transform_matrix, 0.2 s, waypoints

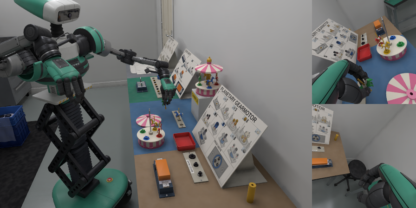R 502 -400 1211, -1 -1 -100, 99 -17 -1, 13, tips 15 33 124, 24 61 126, 6 61 125, -10 40 66, -21 39 60. L 503 243 925, -4 -14 -99, -78 62 -5, 9, tips 15 -36 124, 24 -60 125, 6 -60 125, -10 -42 56, -22 -42 51. Base. Camera 1063 -892 1512, -43 79 -43, 89 46 -4
right matrix: 0.172 0.985 -0.009 0.502 0.985 -0.172 -0.006 -0.400 -0.008 -0.007 -1.000 1.211; gripper: 0.013; thumb: 0.015 0.033 0.124; index: 0.024 0.061 0.126; middle: 0.006 0.061 0.125; ring: -0.010 0.040 0.066; little: -0.021 0.039 0.060
left matrix: -0.622 -0.782 -0.043 0.503 -0.772 0.621 -0.138 0.243 0.134 -0.052 -0.990 0.925; gripper: 0.009; thumb: 0.015 -0.036 0.124; index: 0.024 -0.060 0.125; middle: 0.006 -0.060 0.125; ring: -0.010 -0.042 0.056; little: -0.022 -0.042 0.051
base: 0.000 0.000 0.000

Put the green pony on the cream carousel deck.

right matrix: 0.172 0.985 -0.008 0.501 0.985 -0.172 -0.007 -0.400 -0.008 -0.007 -1.000 1.211; gripper: 0.012; thumb: 0.015 0.033 0.125; ring: -0.010 0.040 0.065; little: -0.021 0.040 0.058
left matrix: -0.546 -0.837 -0.035 0.486 -0.825 0.544 -0.150 0.191 0.145 -0.053 -0.988 0.938; gripper: 0.000; thumb: 0.017 -0.050 0.120; index: 0.023 -0.053 0.123; middle: 0.005 -0.054 0.123; ring: -0.010 -0.041 0.057; little: -0.021 -0.042 0.051
base: 0.000 0.000 -0.001
